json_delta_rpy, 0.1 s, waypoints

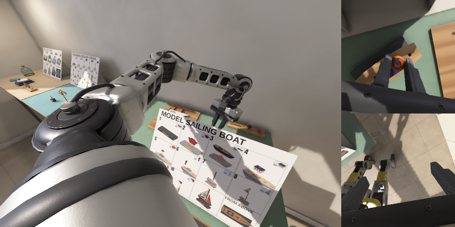R 339 -270 1171, 0 0 -100, 18 -98 0, 110. L 458 267 971, -26 0 -96, -1 100 0, 23. Base. Head 57 39. Camera 86 71 1351, 42 65 -63, 84 -54 0

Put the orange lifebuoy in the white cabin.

{"right": {"position": {"x": -0.1, "y": 0.4, "z": 1.0}, "rotation": {"roll": -0.1, "pitch": -0.1, "yaw": -0.7}}, "left": {"position": {"x": 0.3, "y": -1.3, "z": -8.0}, "rotation": {"roll": 0.0, "pitch": -0.3, "yaw": 0.1}, "grip": 0.00}, "head": {"pan": -0.2, "tilt": 0.0}}
